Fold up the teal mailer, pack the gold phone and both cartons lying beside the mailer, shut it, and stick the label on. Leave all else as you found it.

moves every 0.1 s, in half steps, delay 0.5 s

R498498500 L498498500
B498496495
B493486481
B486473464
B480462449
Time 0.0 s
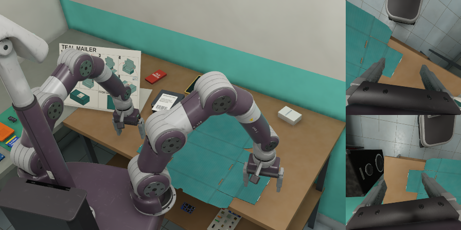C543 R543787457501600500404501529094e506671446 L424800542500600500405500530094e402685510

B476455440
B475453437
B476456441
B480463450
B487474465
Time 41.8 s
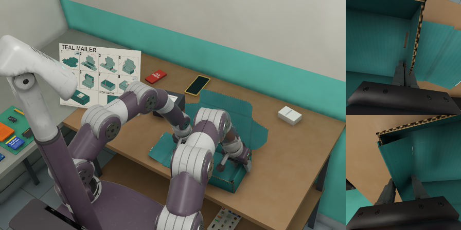C543 R533818504529594519417515554043e501708453 L482827535511598516416500555006e450713496

R511512486
R511514488
R509520488497504495494
R509528488
R509534488
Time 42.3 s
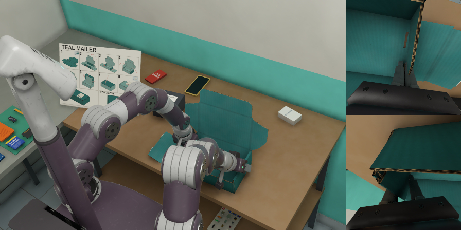C543 R534819504549576542417524551029e493722436 L482827535510598515416500555006e450713496

R506534489495502495510
R506530489492502490500
R508528489489504483500
hold
R503526495
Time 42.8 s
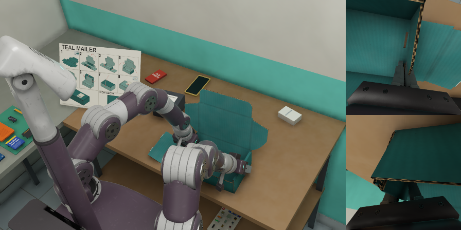C543 R535820503550576542418525552027e493724436 L482827535510598515416500555007e450714497

R503526496
R501524496
R505514495505504497500
R508504493506504499500
R510502492
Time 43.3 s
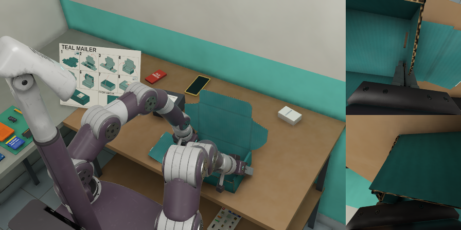C543 R536822502553576538419532550037e493725439 L482827535510598516416500555007e450714497

hold
R509504494505500495500
hold
hold
R506498501504496501492
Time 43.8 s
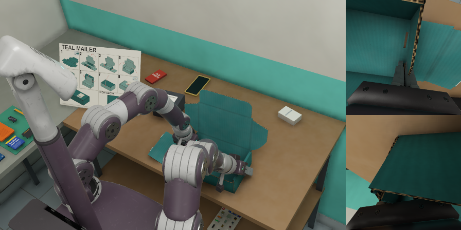C543 R535822502552577537419530550037e493724439 L482827535511598516416500555007e450713496

R505490507507494504483
R507490508
R505494505
hold
R504498501
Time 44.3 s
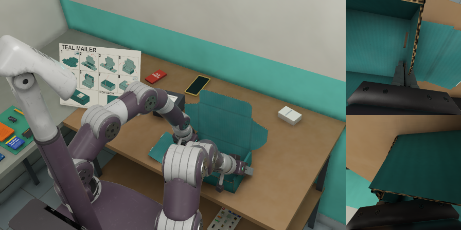C543 R535822502553576538419530551037e493724438 L482827535511598516416500555007e450713496

hold
hold
R502506500
R502516500
R502518498
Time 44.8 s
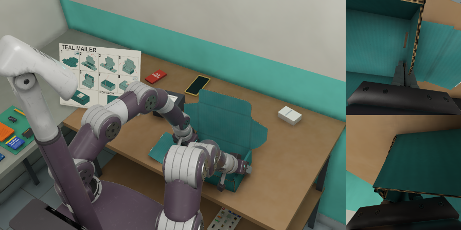C543 R535821504549577541417526550025e493723437 L482827535511598515416501554006e450713497

R502524498
R502526498
hold
R502526498
hold
hold
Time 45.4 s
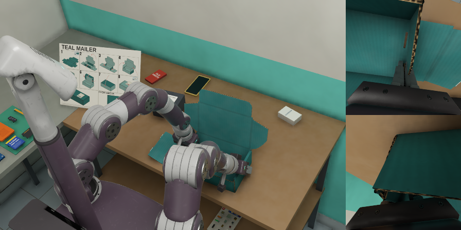C543 R536822504548577542417525549025e494725437 L482827535510598515416500554006e450714497

R505526497495502487510
R507526495490502480508
R507526495488502477500
R504524499492502480500e488530518
Re492530511
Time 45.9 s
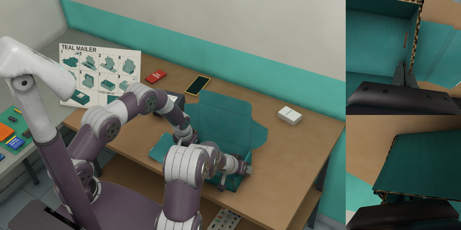C543 R536822504548577542417525549025e494725437 L482827535510598515416500554006e450714497

hold
R503522496
R503522496501502494497
hold
hold
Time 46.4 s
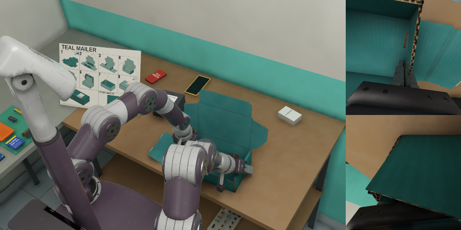C543 R536822504557574536420539546035e492726441 L482827535511598516416500554006e450714497

L495508497500500502510
hold
hold
hold
hold
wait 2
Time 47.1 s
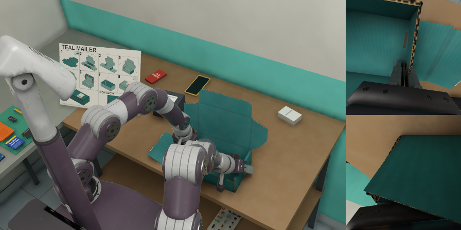C543 R536822504557574536420539546035e492726441 L482827535510598516416500554017e450713497

hold
L500498500
L504490501498500502483
L506488501
hold
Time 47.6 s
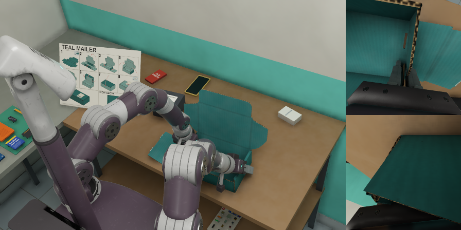C543 R536822504557574536420539546035e492726441 L482827535510598516416500554017e450713497

hold
hold
hold
L500500500
L500508498
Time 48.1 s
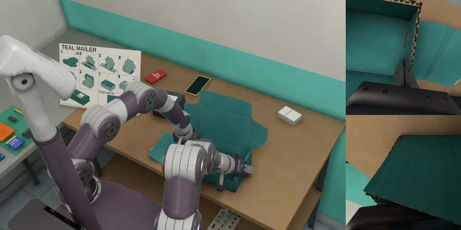C543 R536822504557574536420539546035e492726441 L482825535510598515416500554006e450712496

L499516496
L499518496
hold
L499516496497500504500
L498514498
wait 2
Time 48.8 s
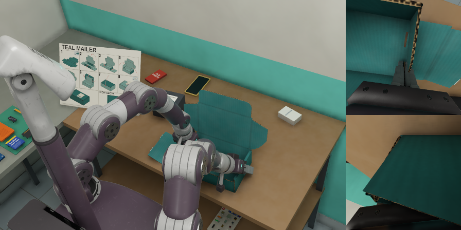C543 R536822504557574536421539547036e492726442 L482826535511598516416500554006e450713496

R503522496506500499510 L498516498
R503522496509500504500 L498518498
R500522498509502506500
R500524498507500506500 L500516498
R500524498507498506500
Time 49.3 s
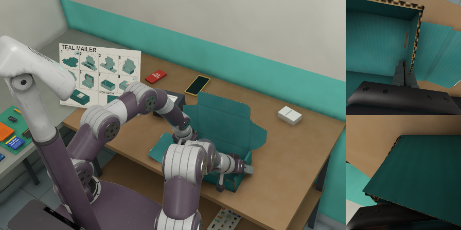C543 R536822504557574536421539547036e492726442 L482826534511598516416500554006e450713496

R500524498
R502522498506500499492
R502522498
hold
hold
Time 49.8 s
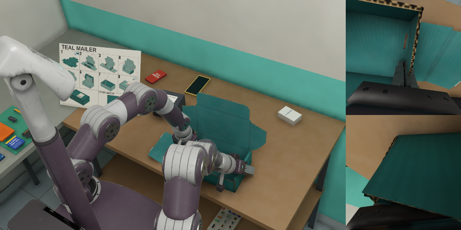C543 R536823504554575538419533549046e493726440 L482827534510598517416500554006e450713496

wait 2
R501522504510498502503
R498520510515498505507
R493520513519498506500
R493522515518498504500e493538474
R494526511512500501500e495534485
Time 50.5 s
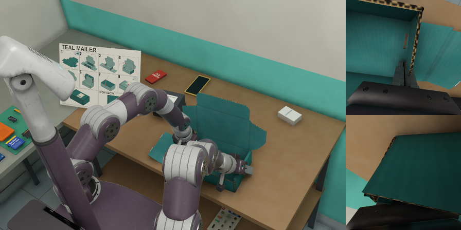C543 R535823504552576538418531549038e493725440 L482827534510598517416500554006e450713496

Re493532492
R497528505507502497500
hold
hold
R501512504505502495495
